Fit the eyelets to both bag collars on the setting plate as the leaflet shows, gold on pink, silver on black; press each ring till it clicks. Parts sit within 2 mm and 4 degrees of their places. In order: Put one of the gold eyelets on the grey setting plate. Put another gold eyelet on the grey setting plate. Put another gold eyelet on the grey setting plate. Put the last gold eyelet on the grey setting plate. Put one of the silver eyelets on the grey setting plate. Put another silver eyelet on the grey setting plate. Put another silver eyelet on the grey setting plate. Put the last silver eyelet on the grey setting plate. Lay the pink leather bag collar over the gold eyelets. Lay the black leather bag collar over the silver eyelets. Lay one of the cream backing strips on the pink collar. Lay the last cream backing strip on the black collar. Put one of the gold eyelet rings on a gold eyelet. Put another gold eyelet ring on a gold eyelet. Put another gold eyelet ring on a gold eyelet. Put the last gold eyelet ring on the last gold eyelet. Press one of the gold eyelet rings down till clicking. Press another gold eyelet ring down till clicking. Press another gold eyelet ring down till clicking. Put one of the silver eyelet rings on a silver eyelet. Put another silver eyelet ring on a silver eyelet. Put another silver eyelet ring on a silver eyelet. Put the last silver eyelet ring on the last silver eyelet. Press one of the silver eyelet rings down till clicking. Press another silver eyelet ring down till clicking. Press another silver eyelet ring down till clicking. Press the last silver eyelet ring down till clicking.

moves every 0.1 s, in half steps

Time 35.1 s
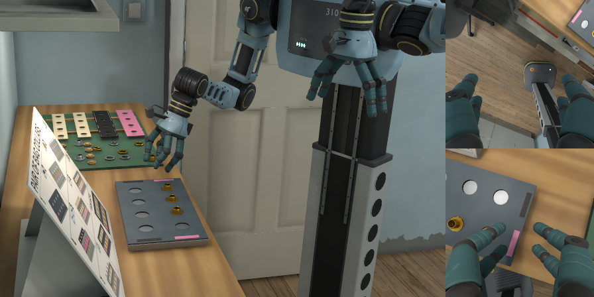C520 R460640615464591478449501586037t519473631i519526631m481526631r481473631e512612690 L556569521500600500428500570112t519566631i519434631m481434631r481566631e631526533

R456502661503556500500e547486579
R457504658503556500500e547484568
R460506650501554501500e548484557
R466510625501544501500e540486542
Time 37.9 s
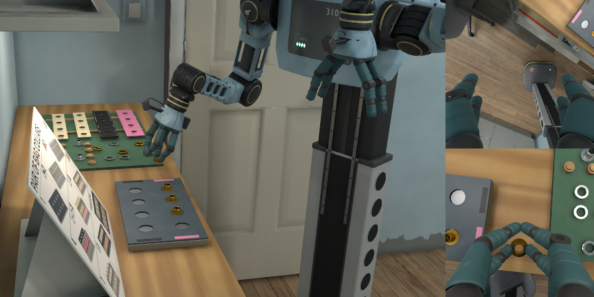C520 R457640625462591483459499591000t519495631i519508631m481514631r481483631e517610699 L556569521500600500428500570112t519566631i519434631m481434631r481566631e631526533

R546498339499436499500t500504498m500493498e446512416
R546498339497438500500m500494498r500505498e451508406
R548498337497438500500e455502399
R548498337497438500500i500495498e457494392
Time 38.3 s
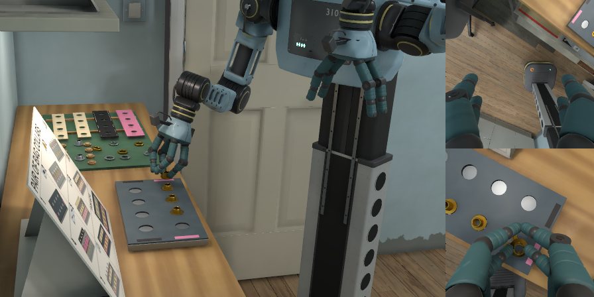C520 R465640596470591471429499571000t519495631i519508631m481513631r481483631e508612683 L556569521500600500428500570112t519566631i519434631m481434631r481566631e631526533

R546496336497436500500
R546496336497436497500
R546496336496438498500
R548496340496440498500
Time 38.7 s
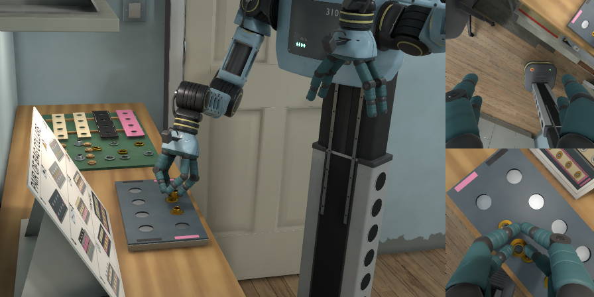C520 R473640567483591463408500540000t519495631i519508631m481513631r481483631e502609663 L556569521500600500428500570112t519566631i519434631m481434631r481566631e631526533

R545498349497442500500t500502499i500496498
R538498374497450500500
R529498405497462500500
R517498445496478498500r500505499
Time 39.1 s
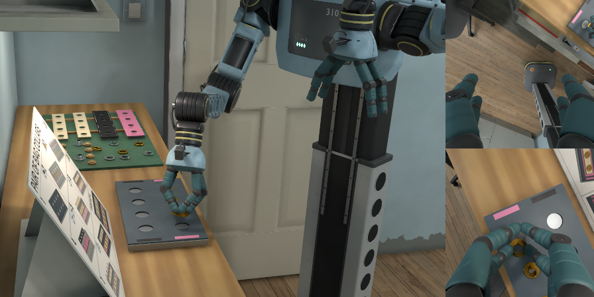C520 R480640546494591460401500514000t519495631i519508631m481513631r481484631e500600644 L556569521500600500428500570112t519566631i519434631m481434631r481566631e631526533

R508498476
R503498494497496500500
hold
hold
